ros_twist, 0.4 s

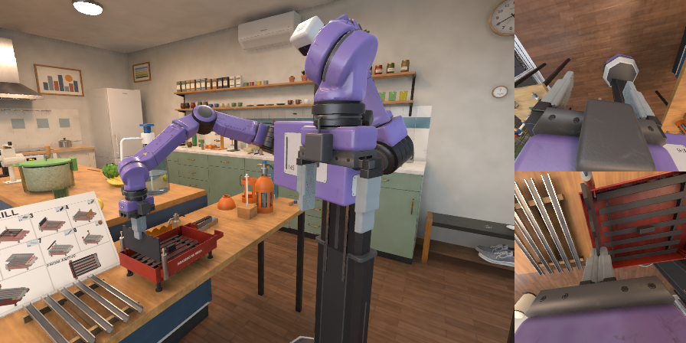R 606 -259 172, 0 0 -100, -92 -38 0, 4. L 447 380 406, 0 0 -100, 0 -100 0, 94. Base. Camera 747 620 540, -56 -81 -20, -82 57 -1

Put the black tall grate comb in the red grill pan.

right_twist: {linear: {x: 0.001, y: -0.002, z: -0.038}, angular: {x: 0.00, y: 0.00, z: 0.00}}
right_gripper: {position: 0.000}
left_twist: {linear: {x: 0.000, y: 0.000, z: 0.000}, angular: {x: 0.00, y: 0.00, z: 0.00}}
left_gripper: {position: 0.094}
cmd_vel: {linear: {x: 0.000, y: 0.000}, angular: {z: 0.000}}
